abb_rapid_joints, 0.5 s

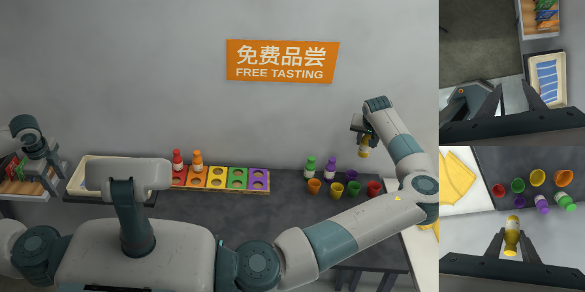R joints 109 67 -105 78 -99 68 -148, 720 -633 196, 47 -16 -87, 32 95 0, 39. L joints 98 79 -78 133 96 -97 -36, 437 399 189, 18 0 -98, 98 -1 18, 59. Torso joints 623. Base. Camera -409 -211 1076, 77 7 -63, 8 -100 -1
T_ROB_R: MoveAbsJ [108.8,67.1,-104.5,78.4,-98.9,68.0,-148.3], vmax, fine, tool0;
T_ROB_R: g_MoveTo 39.1;
T_ROB_L: MoveAbsJ [98.1,78.8,-78.3,133.5,96.3,-97.3,-35.7], vmax, fine, tool0;
T_ROB_L: g_MoveTo 59.0;
Set_torso [622.6];
Set_base [0.0,0.0,0.0];

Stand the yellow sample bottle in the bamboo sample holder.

T_ROB_R: MoveAbsJ [109.4,63.5,-104.3,93.2,-102.9,71.0,-133.7], vmax, fine, tool0;
T_ROB_R: g_MoveTo 36.0;
